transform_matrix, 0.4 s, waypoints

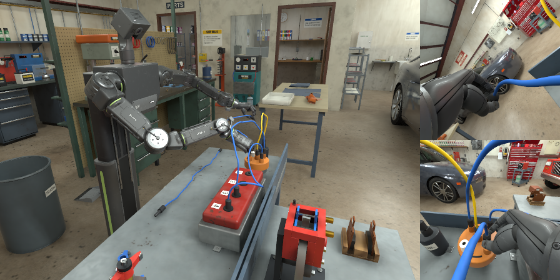R 606 136 161, 12 61 -78, 97 -23 -3, 3, tips 12 29 104, 13 53 105, 5 37 53, -8 35 48, -18 35 43. L 518 524 216, 46 23 -86, -85 -18 -50, 11, tips 13 -26 104, 20 -49 106, 6 -50 104, -8 -36 47, -18 -35 43. Base. Camera 892 -1021 647, -37 86 -35, 92 38 -2
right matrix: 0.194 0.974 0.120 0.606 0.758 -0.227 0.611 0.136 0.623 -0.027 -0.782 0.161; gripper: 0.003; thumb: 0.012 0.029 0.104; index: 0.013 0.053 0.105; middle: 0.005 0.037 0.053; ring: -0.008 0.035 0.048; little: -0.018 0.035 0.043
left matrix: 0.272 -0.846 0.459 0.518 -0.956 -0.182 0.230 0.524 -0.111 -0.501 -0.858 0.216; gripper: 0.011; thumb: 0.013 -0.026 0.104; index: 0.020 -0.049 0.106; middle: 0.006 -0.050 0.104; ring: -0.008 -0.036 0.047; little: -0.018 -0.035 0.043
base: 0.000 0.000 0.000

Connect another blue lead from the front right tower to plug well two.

right matrix: 0.195 0.973 0.120 0.606 0.759 -0.227 0.611 0.136 0.622 -0.028 -0.783 0.152; gripper: 0.000; thumb: 0.015 0.047 0.097; index: 0.016 0.035 0.098; ring: -0.008 0.035 0.047
left gripper: 0.000; thumb: 0.015 -0.038 0.100; index: 0.018 -0.042 0.103; middle: 0.005 -0.046 0.102; little: -0.018 -0.034 0.044
